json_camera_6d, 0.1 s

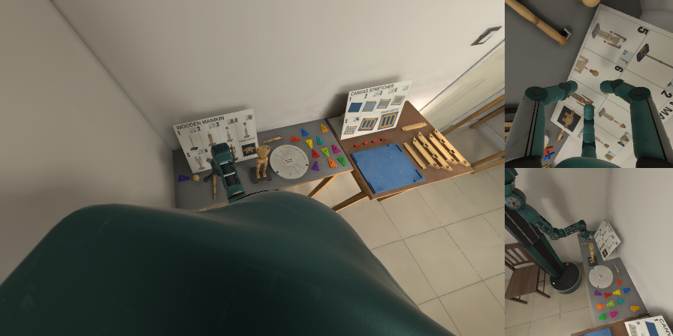R -172 -27 871, -28 -15 95, -16 -97 -20, 42, tips 0 -29 153, 25 15 152, -25 15 152. Base. Head 23 64. Camera 1704, 0 -45 -90
{"arm": {"position": [-0.172, -0.027, 0.871], "rotation": [-0.946, 0.211, -0.245, -0.163, -0.965, -0.204], "gripper": 0.042, "thumb": [0.000, -0.029, 0.153], "index": [0.025, 0.015, 0.152], "middle": [-0.025, 0.015, 0.152]}, "base": [0.000, 0.000, 0.000], "head": [0.404, 1.109]}

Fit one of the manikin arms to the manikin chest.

{"arm": {"position": [-0.171, -0.005, 0.881], "rotation": [-0.975, 0.066, -0.210, -0.040, -0.992, -0.123], "gripper": 0.042, "thumb": [0.000, -0.029, 0.153], "index": [0.026, 0.015, 0.152], "middle": [-0.026, 0.015, 0.152]}, "base": [0.000, 0.000, -0.001], "head": [0.404, 1.109]}
